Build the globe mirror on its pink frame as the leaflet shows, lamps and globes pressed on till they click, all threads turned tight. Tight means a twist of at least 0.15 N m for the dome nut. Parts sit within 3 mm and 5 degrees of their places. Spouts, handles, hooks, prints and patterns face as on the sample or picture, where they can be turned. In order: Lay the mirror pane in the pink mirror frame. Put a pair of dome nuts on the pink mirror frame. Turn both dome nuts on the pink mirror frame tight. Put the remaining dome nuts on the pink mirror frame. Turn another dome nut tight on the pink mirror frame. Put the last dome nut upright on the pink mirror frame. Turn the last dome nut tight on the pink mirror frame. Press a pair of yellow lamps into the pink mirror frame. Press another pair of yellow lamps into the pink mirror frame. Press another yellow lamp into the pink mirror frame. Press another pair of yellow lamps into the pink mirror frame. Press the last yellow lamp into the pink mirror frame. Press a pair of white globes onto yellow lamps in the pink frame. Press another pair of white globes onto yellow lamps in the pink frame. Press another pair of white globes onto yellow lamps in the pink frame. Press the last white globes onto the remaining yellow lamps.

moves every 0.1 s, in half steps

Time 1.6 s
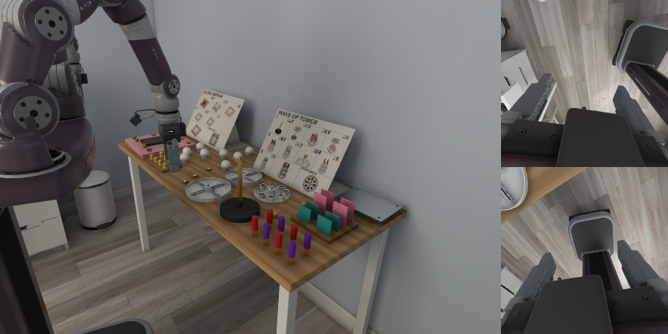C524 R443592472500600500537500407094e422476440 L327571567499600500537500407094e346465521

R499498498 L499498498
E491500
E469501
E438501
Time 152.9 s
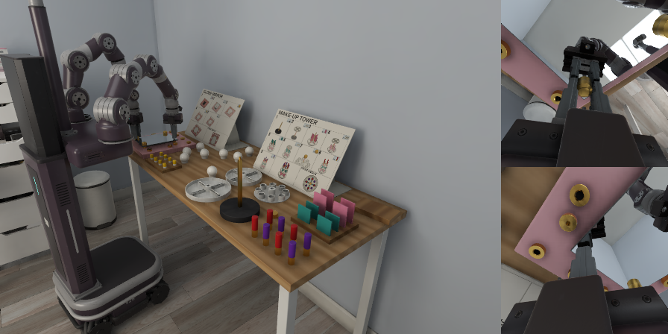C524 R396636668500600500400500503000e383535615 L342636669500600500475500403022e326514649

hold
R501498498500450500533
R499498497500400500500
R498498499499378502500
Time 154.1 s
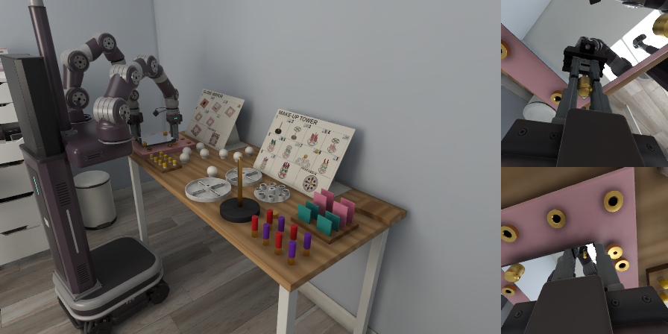C524 R396636669500600499561499421033e383535616 L342636669500600500475500403022e326514649

R499498497502376501500
R499498497501378503500
R499500497500378500500
R499498497500378500500
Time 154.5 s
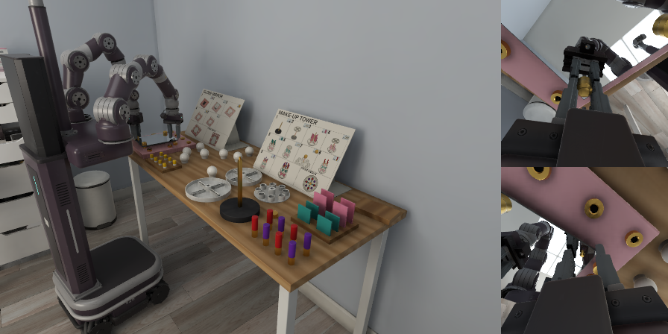C524 R396636668500600500600500497033e383535616 L342636669500600500475500403022e326514649

R499498497500376500500
R501498498500376500500
R499498497500376500500
R498498499500376500500
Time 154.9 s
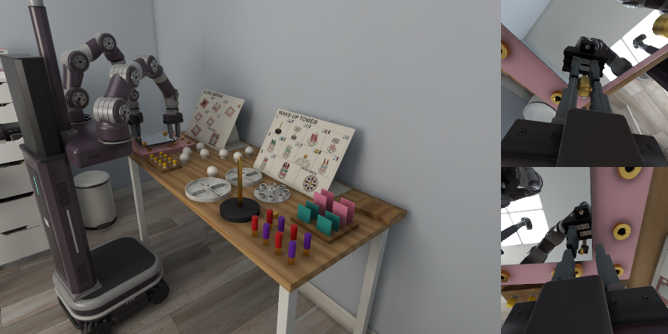C524 R396636668500600499573500569033e383535616 L342636669500600500475500403022e326514649

R498498499502376501500
R501498498501378503500
R501498498500378500500
R499498497500376500500
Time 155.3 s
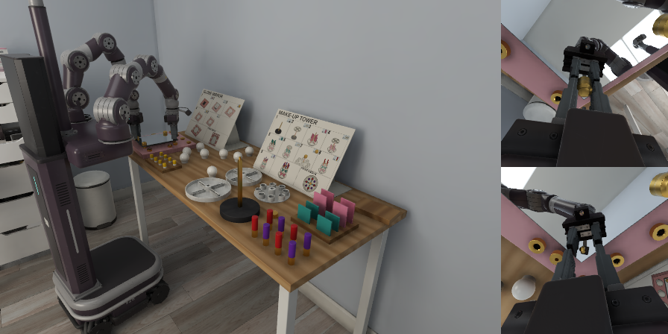C524 R396636669500600499480501598033e383535616 L342636669500600500475500403022e326514649

R499498497500392500467
R499498497500476500500
R499498497500568500500
R499500497500614500500
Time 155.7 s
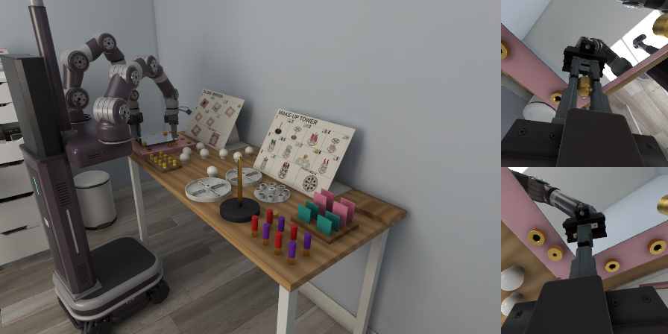C524 R396636668500600499482501598000e383535616 L342636669500600500475500403022e326514649

R501498498501622498500
R501498498501622498500
R499498497501624498500
R499498497500624500500
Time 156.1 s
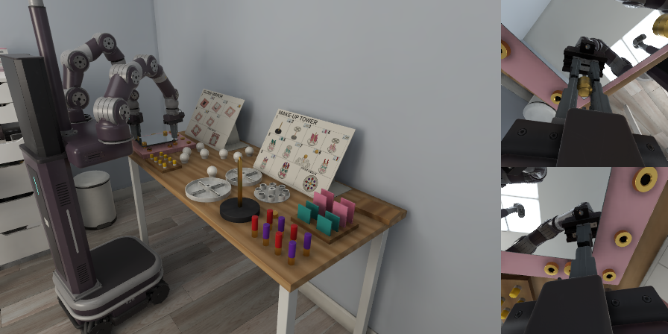C524 R396636668500600500565500576000e383535615 L342636669500600500475500403022e326514649

R498498499500624500500
R500498500500624500500
R499498497500622500500
R499498497500624500500
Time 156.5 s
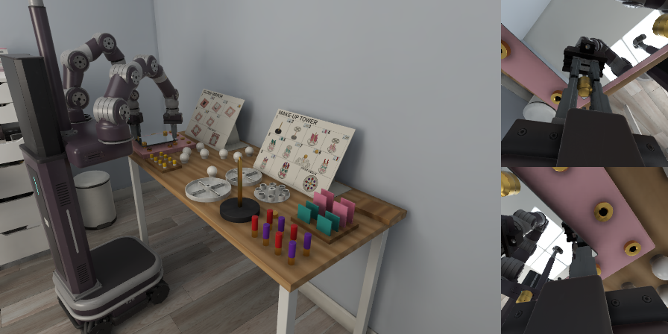C524 R396636668500600500600500496000e383535616 L342636669500600500475500403022e326514649

R499498497500622500500
R499498497498622499500
R499498497498622499500
R501498498501622498500
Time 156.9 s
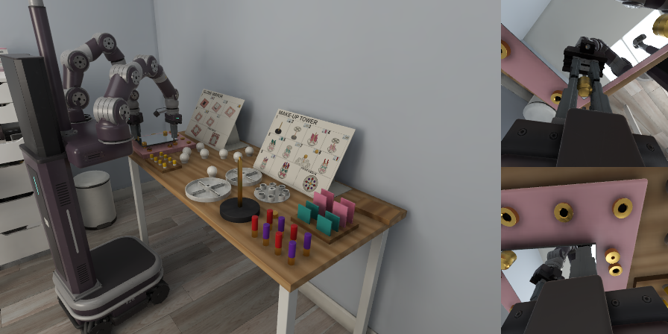C524 R396636669500600499560499420000e383535616 L342636669500600500475500403022e326514649

R501498498501622498500
R499498497501624498500
R498498499500624500500
R498498499500624500500
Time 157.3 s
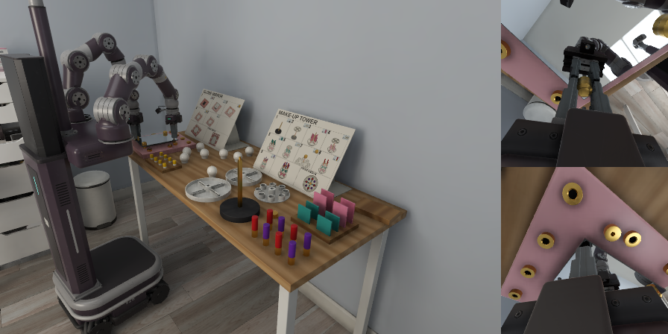C524 R396636669500600499475499403000e383535616 L342636669500600500475500403022e326514649

R499498497500624500500
R499498497501624498500
R501498498501624498500
R499498497501622498500
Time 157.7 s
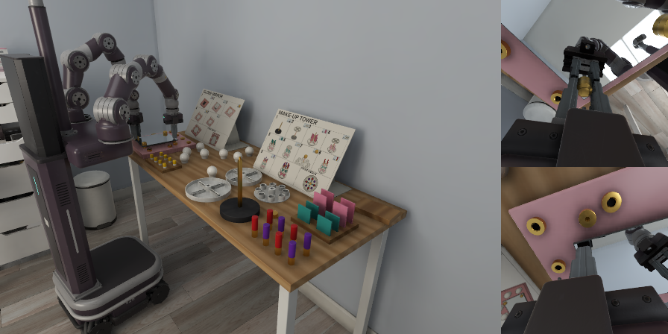C524 R396636669500600500408500460000e383535616 L342636669500600500475500403022e326514649

R499498497500614500500
R499498497500572500500
hold
R501498498500504500500
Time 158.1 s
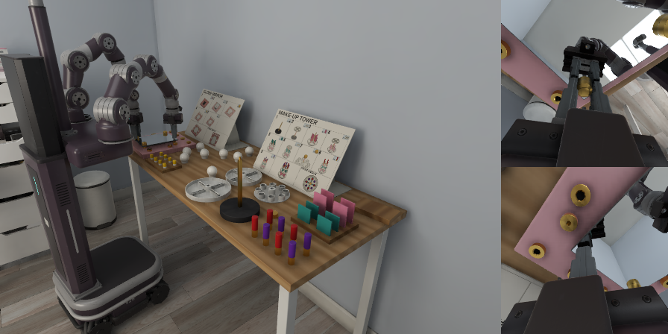C524 R396636668500600500400500502000e383535615 L342636669500600500475500403022e326514649

hold
R499498497500492500533
R498498499500450500500
R498498499500404500500
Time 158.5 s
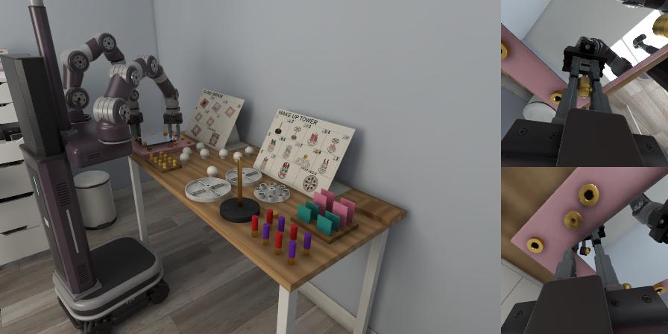C524 R396636669500600499402499479033e383535616 L342636669500600500475500403022e326514649

R499498497500382500500
R499498497502376501500
R499498497502378501500
R501498498500376500500
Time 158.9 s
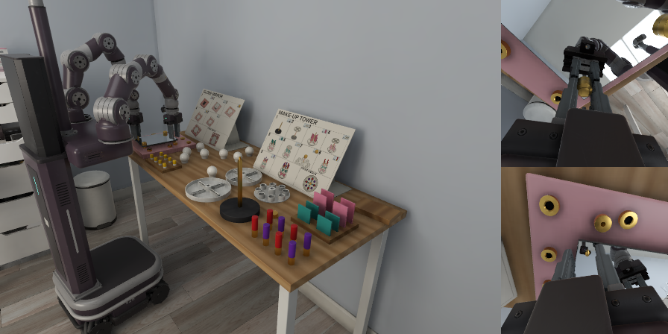C524 R396636668500600500455500411033e383535615 L342636669500600500475500403022e326514649

R501498498500378500500
R499500497499376502500
R499500497499378502500
R499498497502376501500
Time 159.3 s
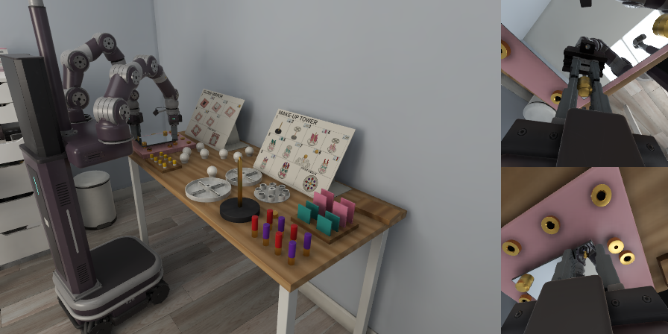C524 R396636669500600499532499405033e383535616 L342636669500600500475500403022e326514649

R499496497502378501500
R499498497500376500500
R500498500500378500500
R500498500500378500500
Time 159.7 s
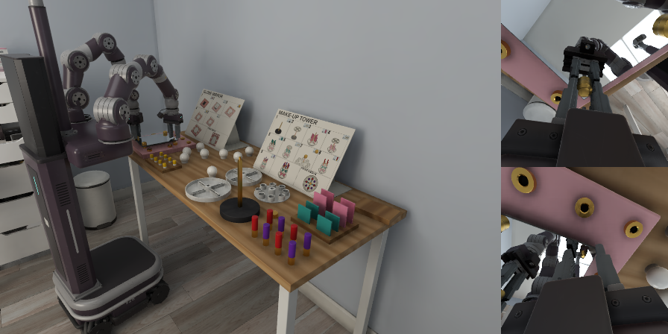C524 R396636669500600500594500465033e383535615 L342636669500600500475500403022e326514649

R499498497500378500500
R499498497499378502500
R499498497499376502500
R499498497500376500500
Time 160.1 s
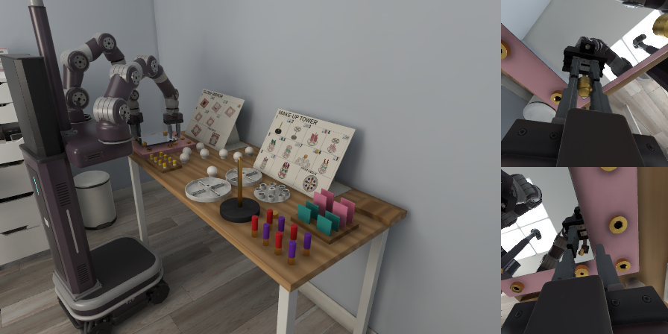C524 R396636669500600499579501561033e383535616 L342636669500600500475500403022e326514649

R499498497502378501500
R499498497502380501500
R501498498500378500500
R501498498500376500500
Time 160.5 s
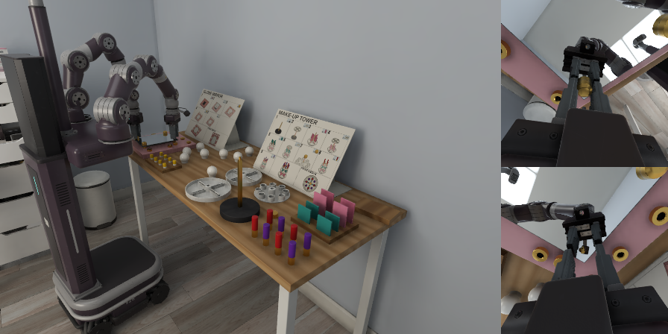C524 R396636669500600499503501600033e383535616 L342636669500600500475500403022e326514649

R499498497502378501500
R499498497502394501467
R499498497500476500500
R499498497500566500500
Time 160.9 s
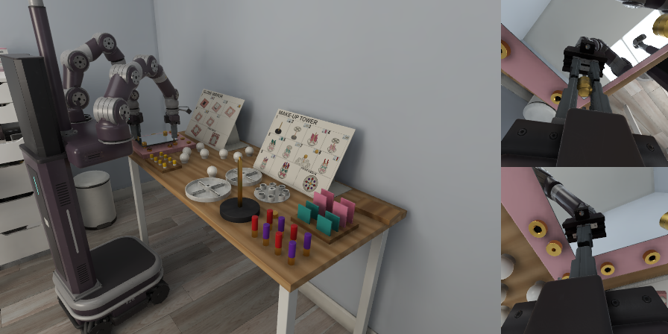C524 R396636668500600499461501592000e383535616 L342636669500600500475500403022e326514649

R500498500501614498500
R501498498501624498500
R499498497500624500500
R499498497500624500500
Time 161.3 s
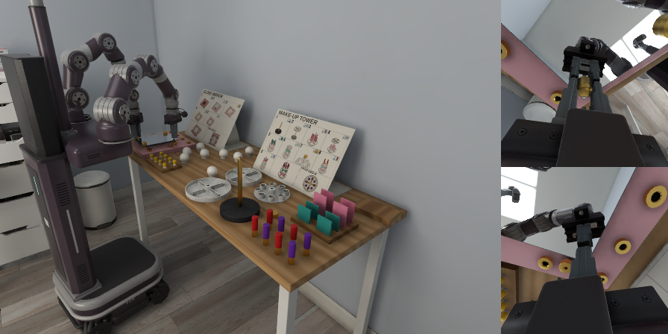C524 R396636668500600500547500588000e383535615 L342636669500600500475500403022e326514649

R498500499498624499500
R498500499500622500500
R499498497500624500500
R501498498500624500500
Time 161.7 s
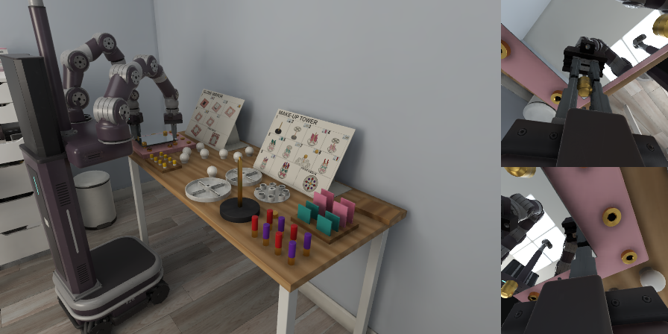C524 R396636669500600499598500519000e383535616 L342636669500600500475500403022e326514649

R501498498500624500500
R499498497500624500500
R499498497498624499500
R499498497499622497500
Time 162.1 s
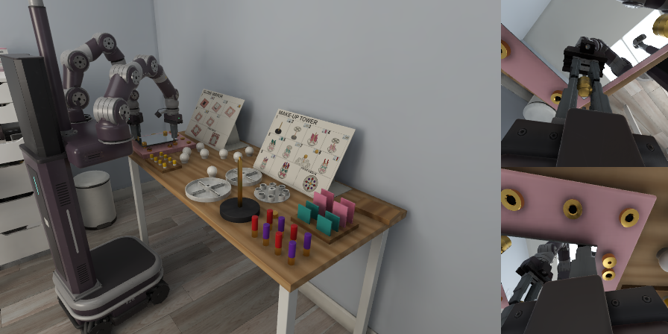C524 R396636669500600499575499434000e383535616 L342636669500600500475500403022e326514649

R499498497501622498500
R499498497501622498500
R501498498500622500500
R500498500500622500500
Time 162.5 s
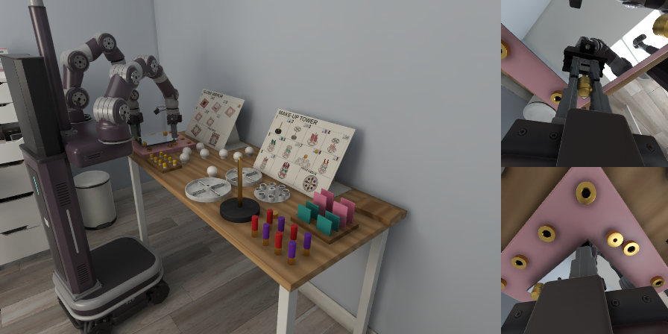C524 R396636669500600499497499400000e383535616 L342636669500600500475500403022e326514649

R499498497501624498500
R499498497501624498500
R499498497500624500500
R499498497500624500500
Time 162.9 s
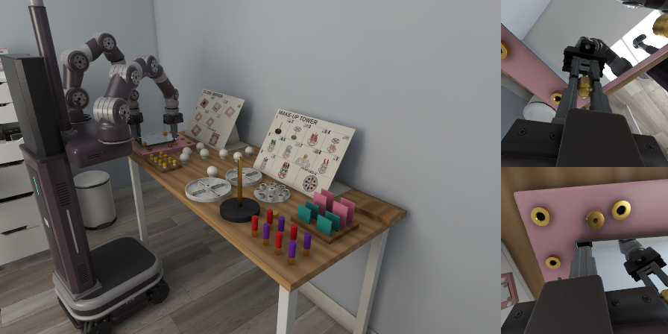C524 R396636668499600499419499441000e383535616 L342637669500600500475500403022e326514649

R499498497501624498500
R498498499501614498500
R498498499500572500500
R501498498500528500500
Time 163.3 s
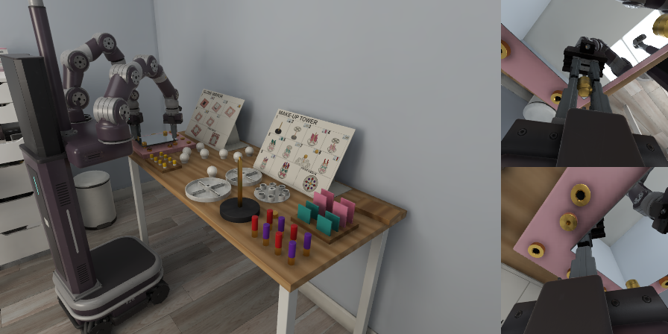C524 R396636669499600499400499502000e383535616 L342637669500600500475500403022e326514649

hold
hold
R499498497500448500533
R499498497500400500500
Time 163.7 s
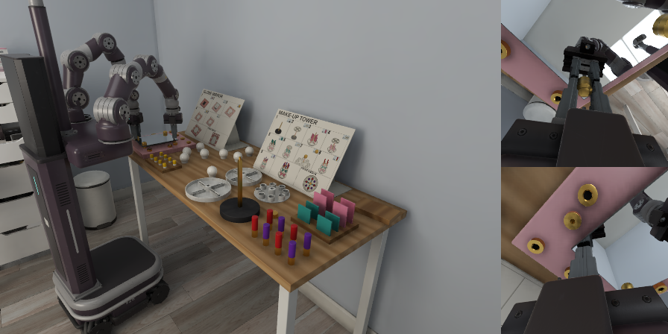C524 R396636668500600499402500480015e383535616 L342637669500600500475500403022e326514649

R498498499500378500500
R498498499502376501500
R499498497501376503500
R499498497499376502500
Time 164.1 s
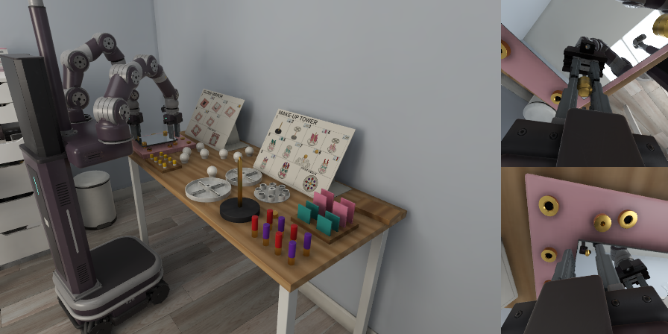C524 R396636668500600499455499411033e383535615 L342637669500600500475500403022e326514649

R501500498500376500500
R501498498502378501500
R499498497502378501500
R499498497500376500500
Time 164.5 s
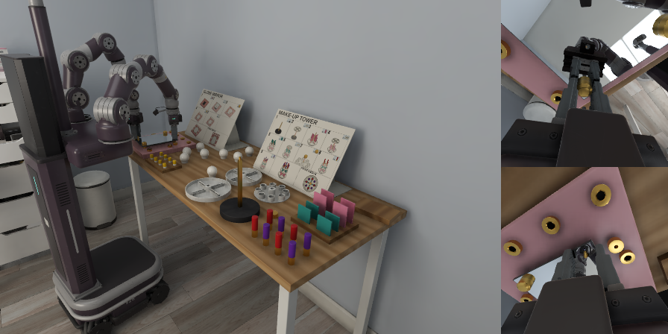C524 R396636669500600500541500409033e383535615 L342637669500600500475500403022e326514649

R499498497500376500500
R499498497499376502500
R499498497500376500500
R501498498500378500500
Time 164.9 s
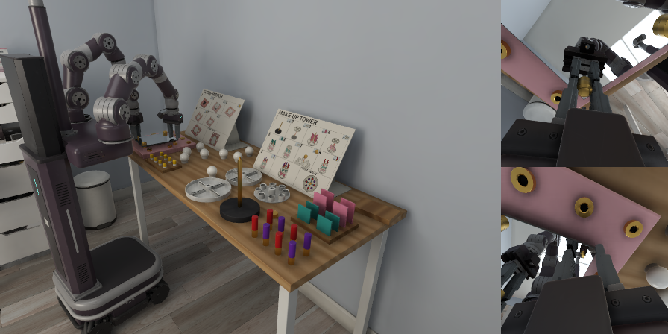C524 R396636668500600500597500476033e383535615 L342637669500600500475500403022e326514649

R499498497500378500500
R499500497499378502500
R499498497499378502500
R501498498502378501500
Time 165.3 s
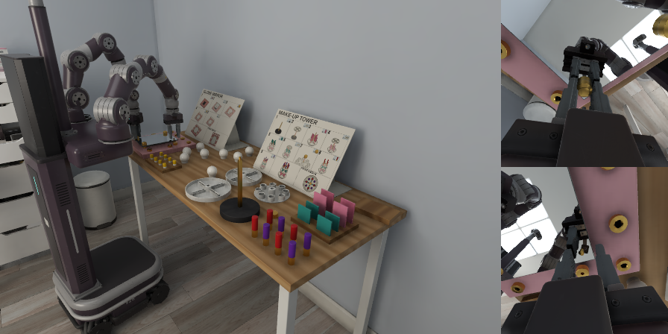C524 R396636668500600499580501561033e383535616 L342637669500600500475500403022e326514649

R500498500502376501500
R499498497500378500500
R499498497500378500500
R499498497502378501500
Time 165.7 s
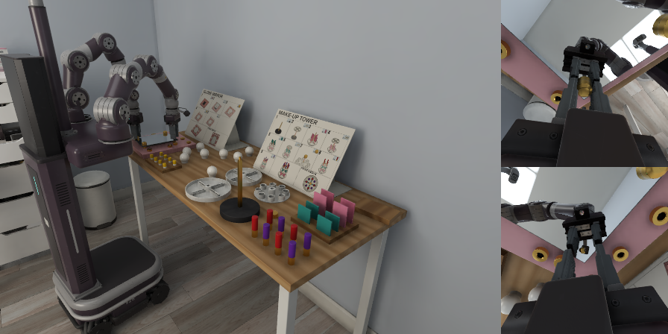C524 R396636668500600499502501600033e383535616 L342637669500600500475500403022e326514649

R499498497502378501500
R501498498500394500467
R500498500500476500500
R498498499500566500500
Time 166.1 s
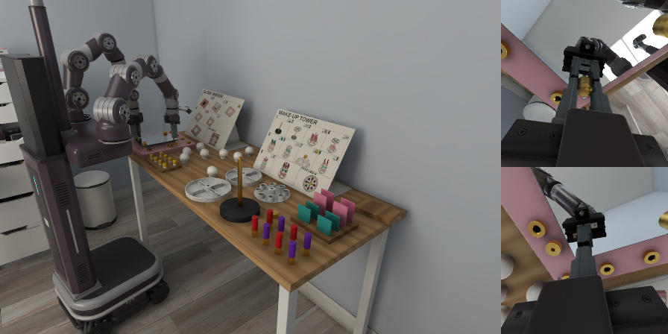C524 R396636669500600499461501592000e383535616 L342637669500600500475500403022e326514649

R499498497500614500500
R499498497501622498500
R499498497501624498500
R499498497500622500500
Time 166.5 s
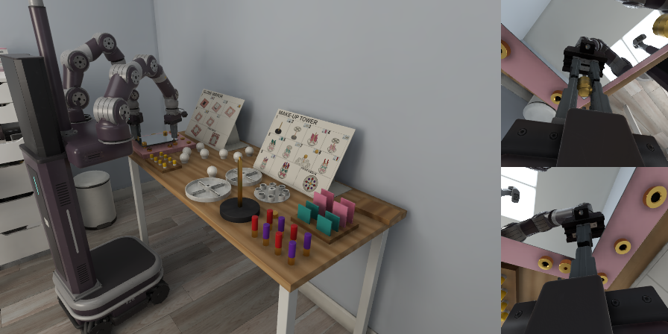C524 R396636669500600500547500588000e383535615 L342637669500600500475500403022e326514649

R501498498500624500500
R501498498500622500500
R499498497500622500500
R499498497500622500500
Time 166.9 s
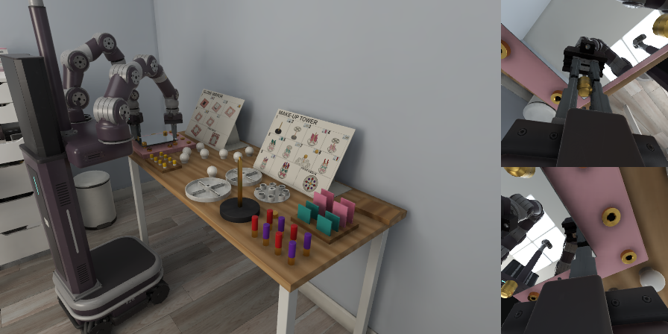C524 R396636669500600500598500519000e383535615 L342637669500600500475500403022e326514649

R499498497498622499500
R499498497498624499500
R498498499500624500500
R498498499501624498500
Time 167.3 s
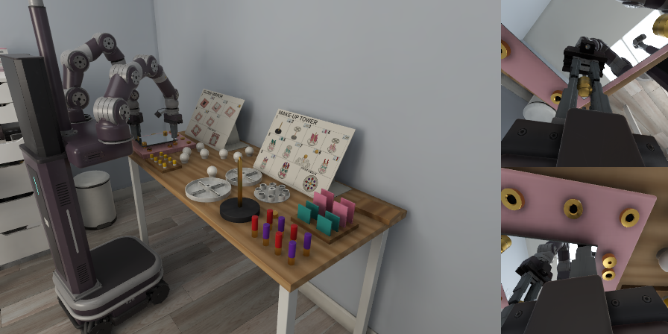C524 R396636669500600499576500435000e383535616 L342637669500600500475500403022e326514649

R501498498501622498500
R499498497500622500500
R499498497500624500500
R499498497501624498500
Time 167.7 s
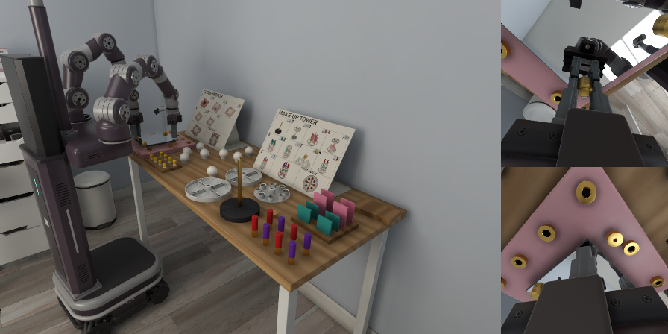C524 R396636669500600499497499400000e383535616 L342637669500600500475500403022e326514649

R501498498501624498500
R499498497500624500500
R499498497500624500500
R499498497501624498500
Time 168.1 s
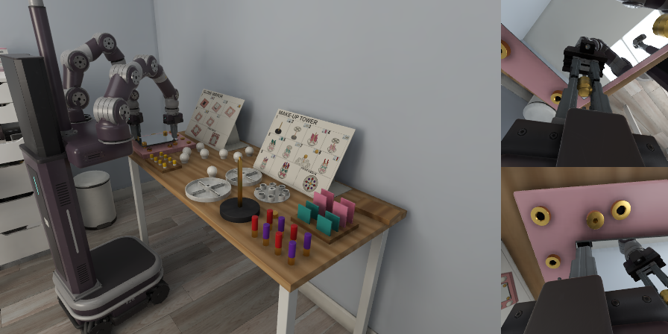C524 R396636668500600499420499440000e383535616 L342637669500600500475500403022e326514649

R501498498501622498500
R501498498500614500500
R499498497500572500500
R498500499500528500500
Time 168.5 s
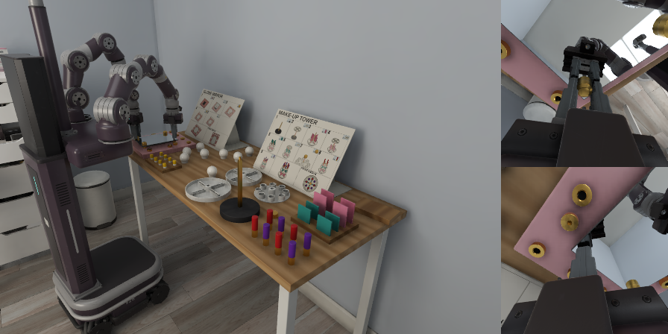C524 R396636668500600500400500502000e383535615 L342637669500600500475500403022e326514649

hold
hold
L499498497500528500500
L499498497500556500500
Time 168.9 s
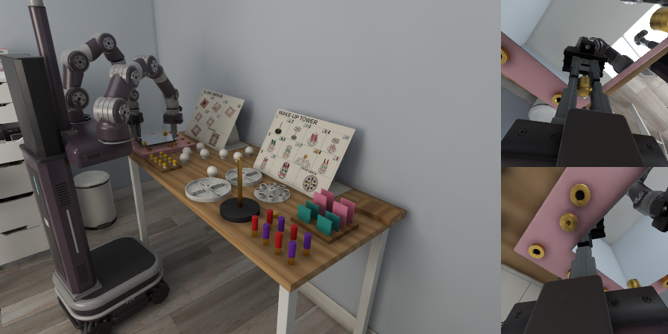C524 R396636669499600499400499502000e383535616 L342636669500600500463500407023e326514649

R499498497 L501498498500570500500
L501498498500570500500
L501498498501570498500
L498498499501566498500
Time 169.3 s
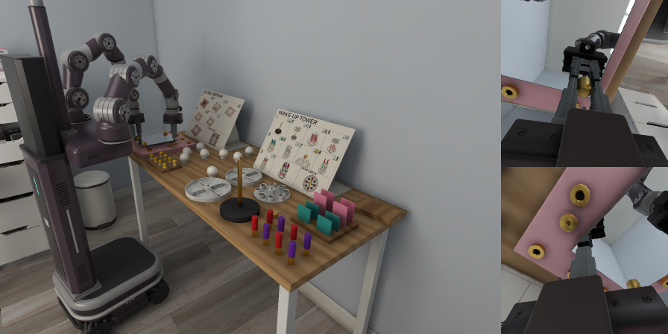C524 R396636668499600499400499502000e383535616 L342637669500600500423500436023e326514649

L498498499501542498500
L501498498502516501500
hold
hold
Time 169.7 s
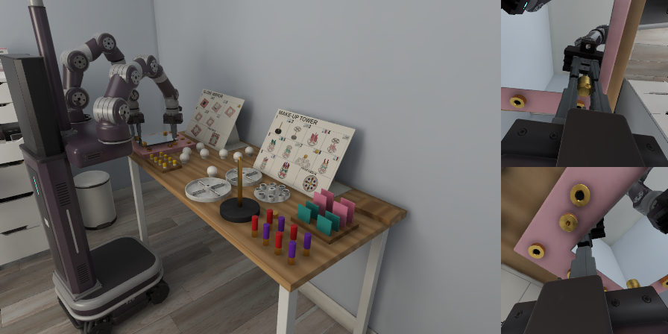C524 R396636668499600499400500502000e383535615 L342637669500600500416500446022e326514648

L501498498498528499500
L501498498498556499500
L501498498501568498500
L501498498503570499500
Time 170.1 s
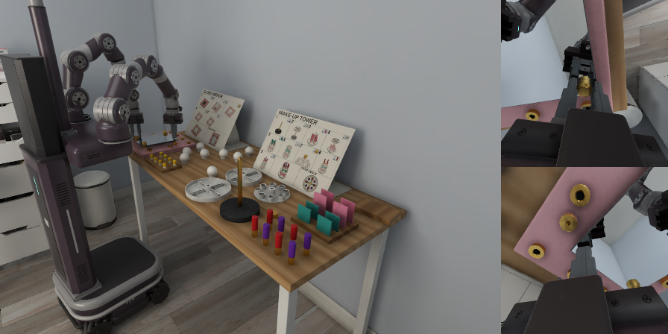C524 R396636668499600499400499502000e383535615 L342637669500600500403500474023e326514649

L501498498500570500500
L501498498500566500500
L501498498501542498500
L501498498501516498500
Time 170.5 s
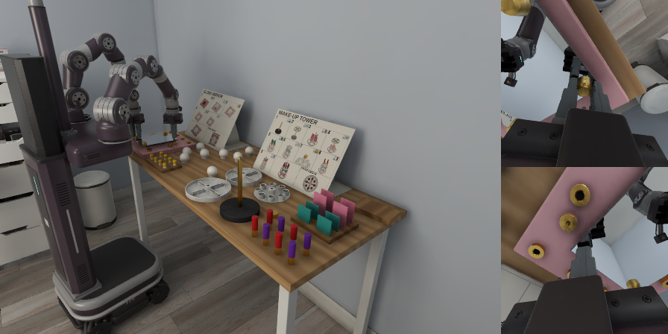C524 R396636668499600499400499502000e383535615 L342637669500600500401500517022e326514648

hold
hold
R501494498500500500516 L499498497500502500520
R501490498500500500532
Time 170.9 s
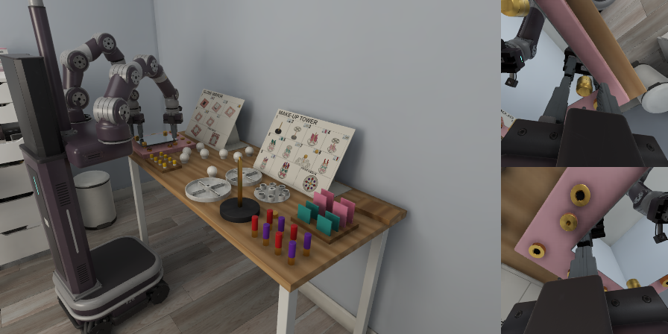C524 R396635669499600499400499502015e383535615 L342636669500600500402500518042e326514648

R501482498
R500476500503500499500 L499496497
R509478515512496500500 L499490497
R520484535524492504500 L501484498
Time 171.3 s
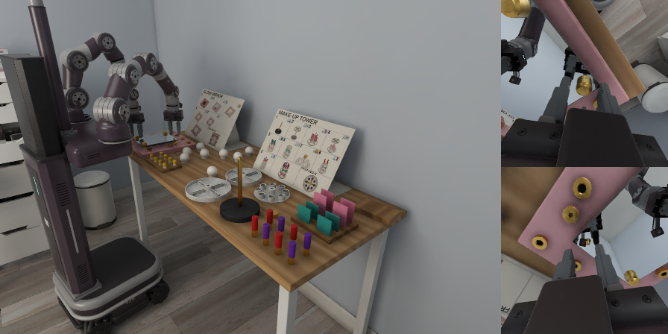C524 R398631671499600505400499500032e383533614 L342635669500600500402500518042e326514648

R533484555539488506500 L501476498
R542480571551484507500 L499472497
R547474581558480507500 L499468497
R549470585561480506500 L499468497
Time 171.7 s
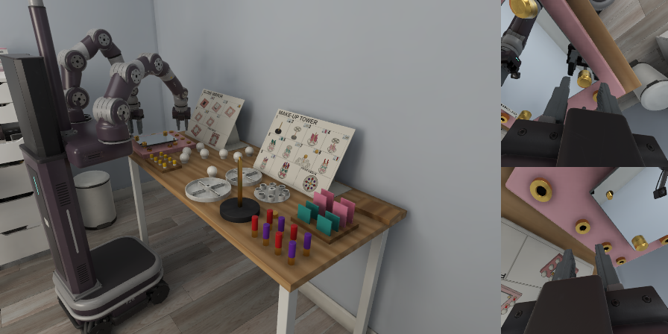C524 R406627686491592539401496487032e389533611 L342630669500600500402500518042e323510645

R550470581558482507500 L501470498
R547472571552484505500 L501474498
R536476555543488504500 L499480497
R524482537532492502500 L498486499
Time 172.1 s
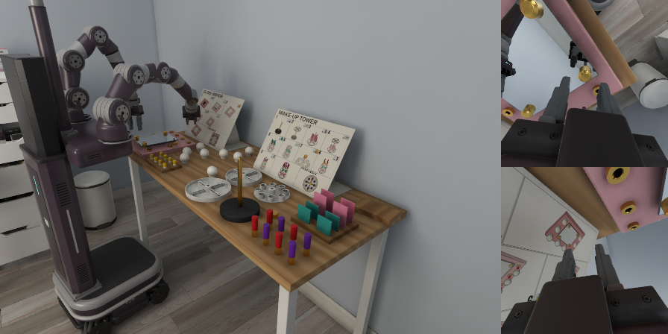C524 R415622700484574565403499476032e397541610 L342625669500600500402500518042e321507642

R510490518518496502500 L498492499
hold
hold
hold
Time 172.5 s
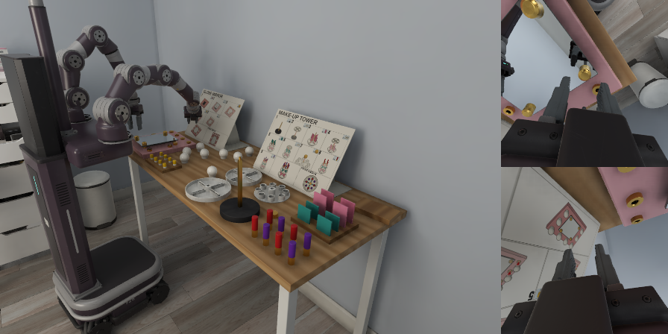C524 R416622701482571568403500475032e398544610 L342624669500600500402500518042e320506641

B497499499
B487496494
B473492488
B459488482
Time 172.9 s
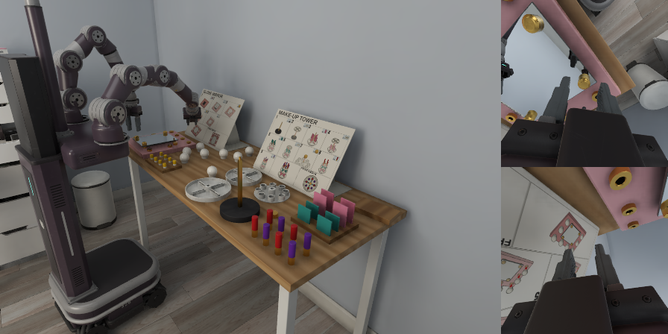C524 R416622693484571569403500477032e397544603 L341625663500600499402500520042e319506636

B449485478
B443483475
B441482474
B443483474
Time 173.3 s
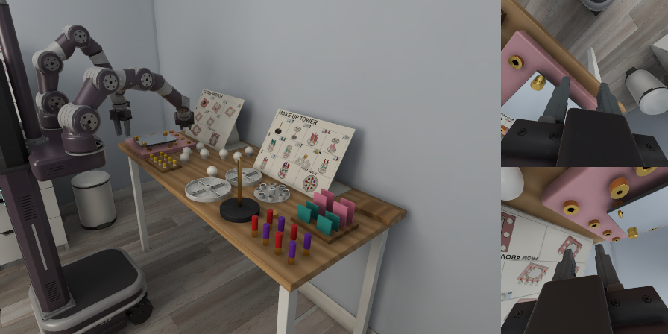C524 R413622663489571570401500484032e388544576 L336624638500600500404500528042e313506615

B449485477
B459488481
L501500503 B471491487
B486496493
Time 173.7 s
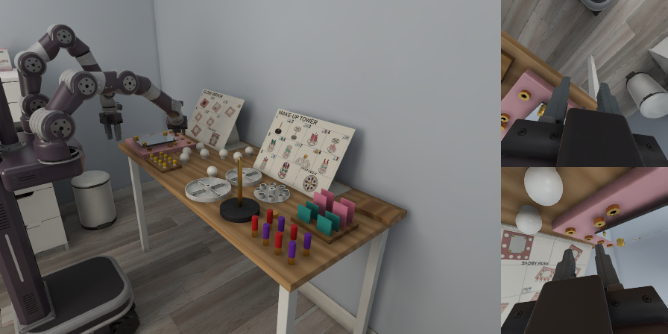C524 R410621643493570571401500489032e380544556 L332624622500600500405500532042e308506599

hold
hold
hold
hold
